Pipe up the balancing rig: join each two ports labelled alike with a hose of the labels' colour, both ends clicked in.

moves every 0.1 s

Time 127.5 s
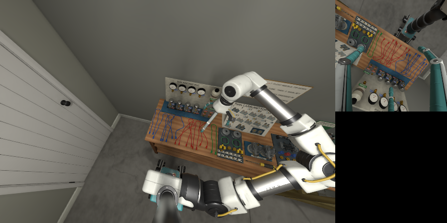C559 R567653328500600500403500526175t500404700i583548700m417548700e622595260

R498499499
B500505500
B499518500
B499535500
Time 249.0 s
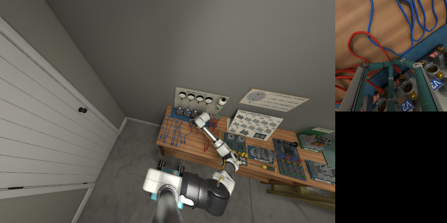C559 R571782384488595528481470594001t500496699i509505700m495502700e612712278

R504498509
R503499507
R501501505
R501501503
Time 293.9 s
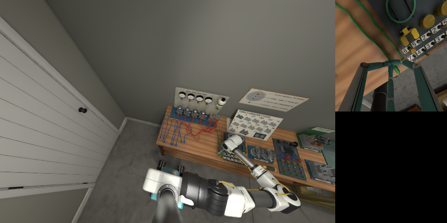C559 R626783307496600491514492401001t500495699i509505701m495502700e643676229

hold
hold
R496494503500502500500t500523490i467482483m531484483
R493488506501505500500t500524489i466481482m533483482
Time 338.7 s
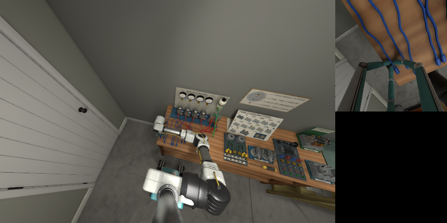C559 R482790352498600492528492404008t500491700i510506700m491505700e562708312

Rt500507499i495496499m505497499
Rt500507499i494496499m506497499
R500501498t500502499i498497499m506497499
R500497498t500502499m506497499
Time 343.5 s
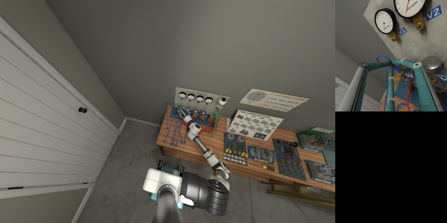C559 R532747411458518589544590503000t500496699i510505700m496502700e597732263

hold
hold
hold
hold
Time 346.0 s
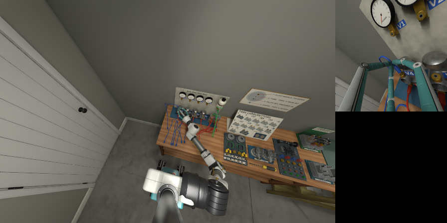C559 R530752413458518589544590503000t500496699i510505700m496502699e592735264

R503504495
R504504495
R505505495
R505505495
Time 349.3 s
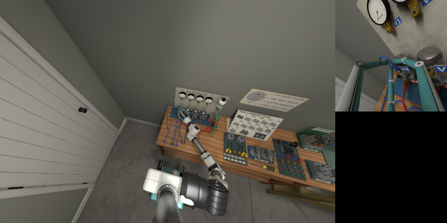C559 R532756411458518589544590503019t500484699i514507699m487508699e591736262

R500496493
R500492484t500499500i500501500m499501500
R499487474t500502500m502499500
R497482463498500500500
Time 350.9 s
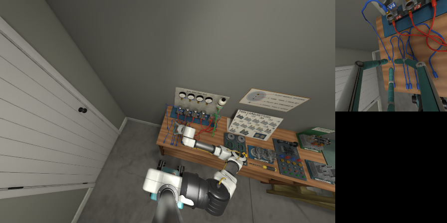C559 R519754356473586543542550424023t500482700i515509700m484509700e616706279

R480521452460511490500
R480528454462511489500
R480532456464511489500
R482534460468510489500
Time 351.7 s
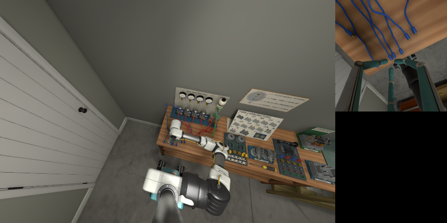C559 R511772330495599485528487405023t500482700i515509700m484509700e596710297

R497504494496501498500
hold
R499500499
R499499500500500500500
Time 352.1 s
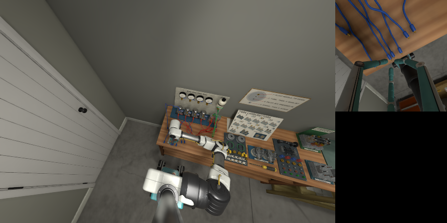C559 R511773329496598483527485405023t500482700i515509700m484509700e595710298

R499499500
hold
R499500500t500501499i498499499m502499499
R498504502501500500500t500502500i499499500
R497510504502500500500m501499500
R496520509504500499500
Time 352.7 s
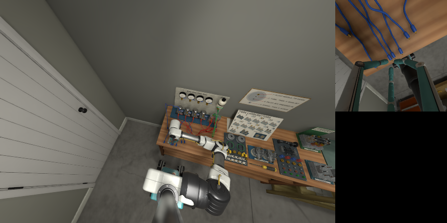C559 R511774329496599484527486405020t500484700i514508700m486508699e594710298

R494528513505500499500
R494533514506499498500
R494533512505499499500
R497529507504499499500
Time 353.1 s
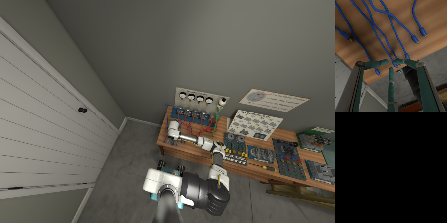C559 R510783334497599489528490404019t500484700i514508700m486508700e592712297

R499523503
R500515499
R500509497t500503500i497498500m503499500
R500505498t500505500i495497500m505498500
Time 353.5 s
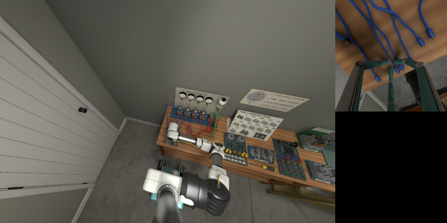C559 R510789335497600491528492404019t500484700i514508700m486508700e591714296

R500503498t500506500i495497500m505497500
R499502499t500506500i495497500m505497500
Rt500505500i495497500m505497500
Rt500506500i494496500m505497500
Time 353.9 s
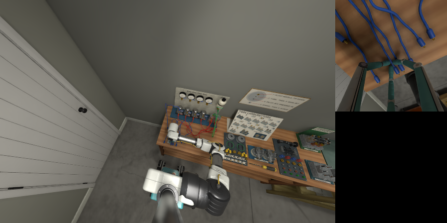C559 R510790335497600491528492404008t500491700i510506701m491505700e591714296

Rt500506499i494496499m506496499
Rt500507499i497498499m507496499
Rt500503499m507497499
Rm507497499
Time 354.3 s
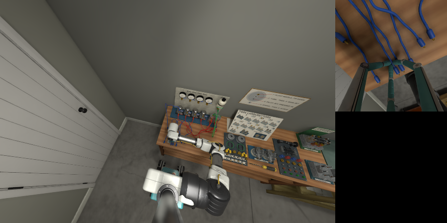C559 R510790335498600491528492404004t500493701i510507701m494503701e591714296

Rt500506498i493495497m507497497
R499499498t500512495i485490493m514492493
R499495498t500518493i477486490m521488489
R499487498t500519492i475485488m524487488
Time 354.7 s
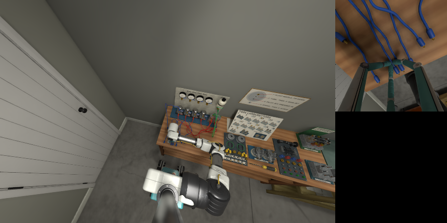C559 R510790335498600491528492404002t500495700i510505700m495502700e591714296

R499480499
R499479499
R499482499
R499489499
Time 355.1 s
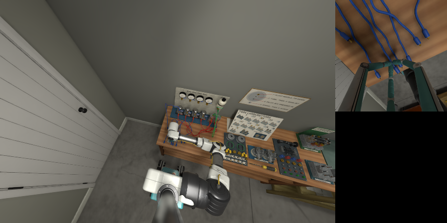C559 R510784334497600491528492404001t500495699i510505700m495502700e592713297

hold
hold
hold
hold
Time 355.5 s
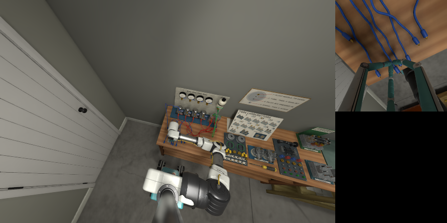C559 R510783334497600491528492404001t500495699i510505700m495502700e592712297

R502496503t500523490i468482484m531483483
R506491507500499500500t500525488i466481482m532482481
R513484515500497499500m533482481
R520478522500494499500
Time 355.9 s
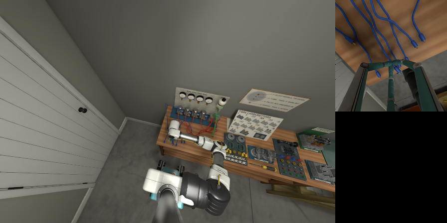C559 R512781336498600491529492405001t500496699i509505700m495502700e593711298

R529470530501491500500
R536464537503488501500
R542460542507485503500
R545459544511481504500
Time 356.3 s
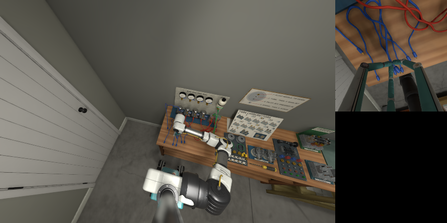C559 R524770349497600494542496409001t500496699i509505700m495502700e600702300

R546460545516478505500
R547461545520475506500
R547462544524474506500
R546464542528474506500
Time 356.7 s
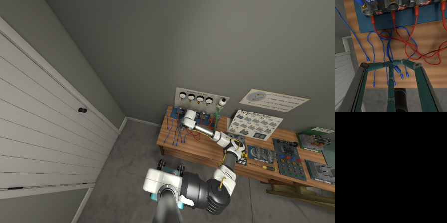C559 R539758365490598514563518425000t500496699i509505700m495502700e613693295

R542468540531477506500
R537473537533481506500e543486452
R529478534534487508500e538492449
R523483531536492510500e533495448
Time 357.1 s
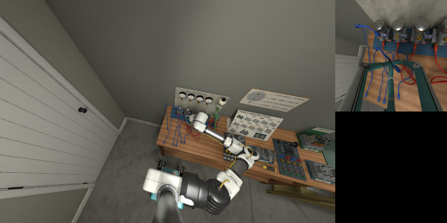C559 R549749379477587544574545450000t500496699i509505700m495502700e626688282

R516487527537497513500e527500448
R511491524537501515500e519509450
R507492523537502517500e509522454
R504495522536501518500e495543456
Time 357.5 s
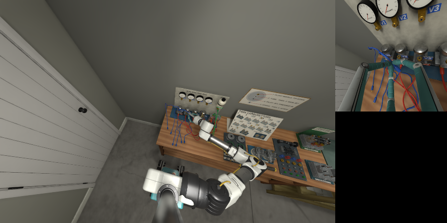C559 R553744391467558574564572473000t500496699i509505700m496502700e632690267

R501498521533500517500e478565457
R500503521530499515500e459583459
R500508521524500512500
R501513522519501510500
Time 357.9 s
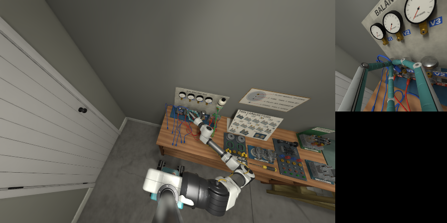C559 R553742399459527587552585498000t500496699i509505700m496502700e624710256

R501514520512502507500
R500514517
R499510513504501502500
R498507510
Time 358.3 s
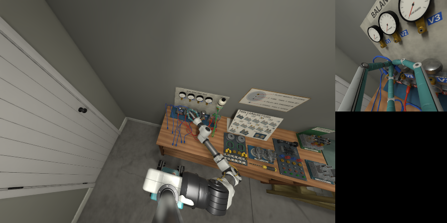C559 R553746404458518589548588505000t500496699i509505700m496502700e610725254

hold
hold
hold
hold
R498501498
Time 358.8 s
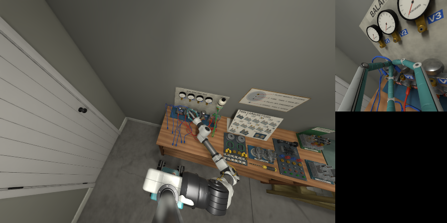C559 R553746405459517589548588505000t500496699i509505700m496502700e608727254

R497504496
R496507494
R496508494
R497508496
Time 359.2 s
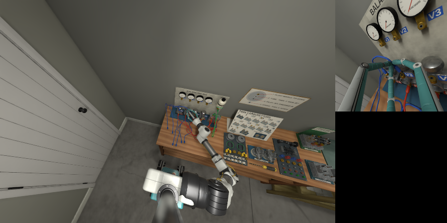C559 R553748404459517589548588505000t500496699i509505700m496502700e607728253

R497506498
R497504501
R496502502
R496502502
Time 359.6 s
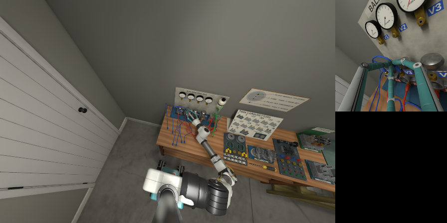C559 R552751404459517589548588505000t500496699i509505700m496502700e605730253

R496502502
R496502502
R497502502
R497503502
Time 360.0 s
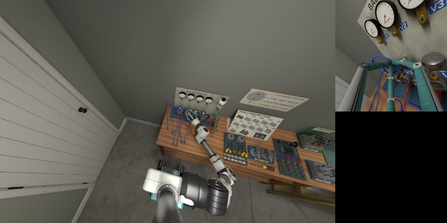C559 R551751405459517589548588506000t500496699i509505700m496502700e604730254

R498504501
R500504500
R503505499t500525489
R505505498
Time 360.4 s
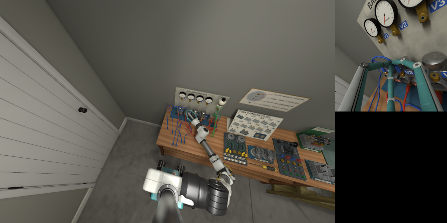C559 R551752406458516589548588506000t500495699i510505700m496502700e603731254

R505506497
R505506497
R504506498
R503505498
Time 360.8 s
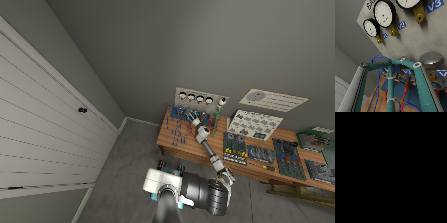C559 R553753406458516589548588506000t500495699i510504700m496501700e603731254

hold
hold
hold
hold
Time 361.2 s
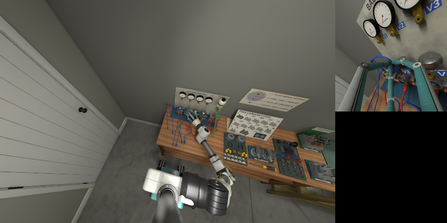C559 R553753406458516589548588506000t500495699i510504700m496501700e603731254

hold
hold
R500507499t500527488i464481481m533482481
R501510500t500528487i463480480m535482480
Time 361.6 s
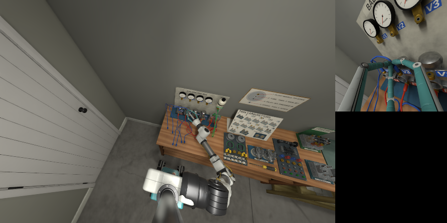C559 R554753406458516589548588506000t500495699i510504700m496501700e603731254

R501514500m535482479
R502518500m535482479
R502521499
R503524498
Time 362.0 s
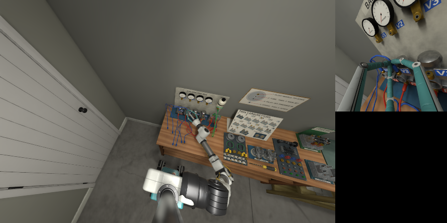C559 R554755407458515590547588507002t500493699i510501700m496498699e601733254

R503524498
R502522498i463484480
hold
hold
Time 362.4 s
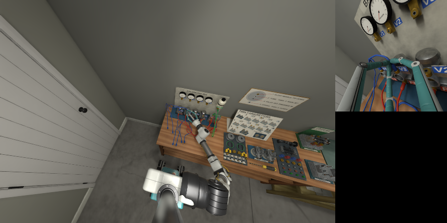C559 R555757407458514590547588508006t500490700i510497700m496494698e599734255

Rm534488481
hold
hold
R500510499
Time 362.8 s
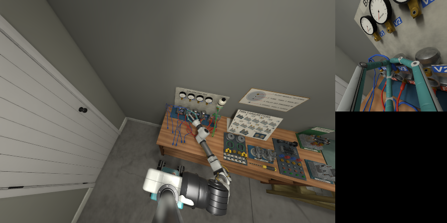C559 R555757407458514590547588508006t500490700i510496700m497494698e599734255

R499504499
R498498499
R498494499m532487482
R498494499t500524490i472493487m523493488
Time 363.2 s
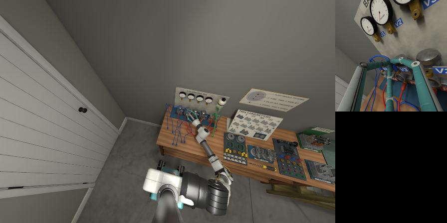C559 R554755406458516590547588506003t500492700i510498700m497497698e601733254

R498495500t500505496i490502495m504504497
Rt500492500i504509500m490511501
Rt500489501i505509500m488511501
Rt500487502i505510501m488510502
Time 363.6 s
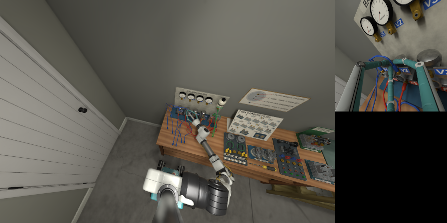C559 R553755406459517589548588505018t500485699i514508699m487507699e602732253

Rt500490501i503503500m491507501
Rm498502501
Ri499499500m502499500
Rt500500501m503498500
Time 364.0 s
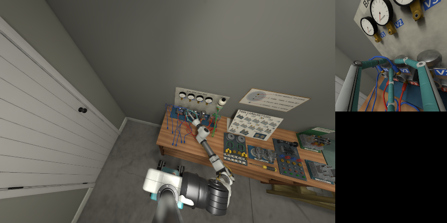C559 R553755406459517589548588505027t500478699i516510699m483511700e602732253

R499498498t500501501
R500497496m501499500
R501496491t500502500
R500492483t500502499
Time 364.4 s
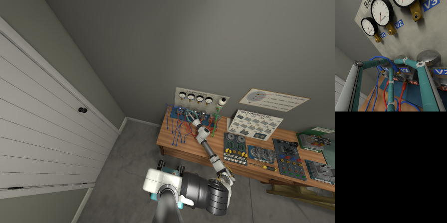C559 R554754404459517589548588505024t500480700i515509699m485509700e603731252

R499487474499500500500t500503499
R495481464498500500500
R492478456495500500500
R485477450489500500500
